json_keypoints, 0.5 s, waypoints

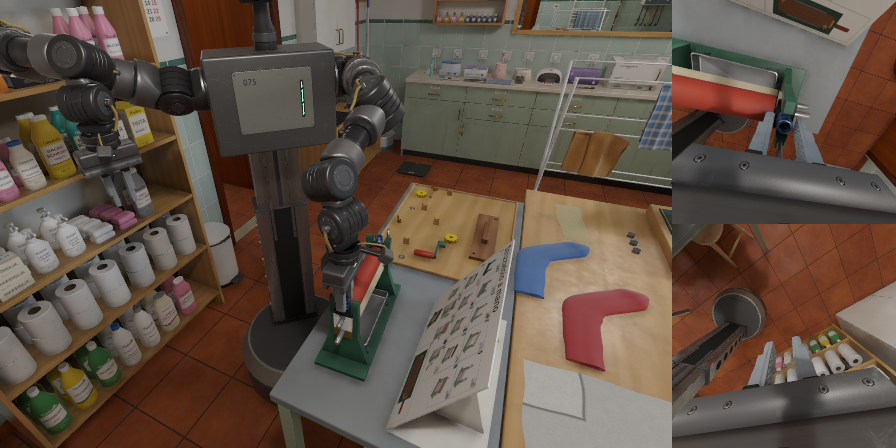R 348 -391 1230, 0 0 -100, 48 -88 0, 24. L 631 38 1044, 1 0 -100, 77 -64 0, 29. Base. Camera 1166 -127 1614, -80 23 -55, 29 96 -3
{"right": {"points": [348.1, -390.6, 1350.3, 337.6, -371.5, 1230.2, 358.8, -410.0, 1230.3]}, "left": {"points": [630.5, 37.8, 1164.1, 649.8, 22.2, 1044.1, 612.4, 53.6, 1044.0]}, "base": [0.0, 0.0, 0.000]}

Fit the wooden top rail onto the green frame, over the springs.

{"right": {"points": [348.6, -390.6, 1350.3, 338.0, -371.5, 1230.3, 359.1, -410.0, 1230.3]}, "left": {"points": [629.9, 37.8, 1182.1, 651.4, 20.1, 1062.2, 609.7, 55.2, 1061.9]}}
